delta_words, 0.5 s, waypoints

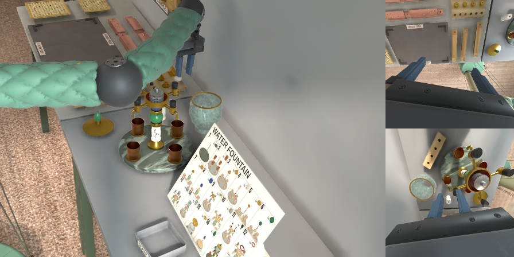R 16 891 1558, -6 100 -6, -81 -9 -58, 31. L -347 708 2036, 0 100 0, 11 0 -99, 110. Base. Camera 1185, 3 58 81, 100 -5 0

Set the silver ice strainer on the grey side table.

R left 71 up 2 near 42 tipaway 2 cw 35 tipright 4 L right 0 B500500500
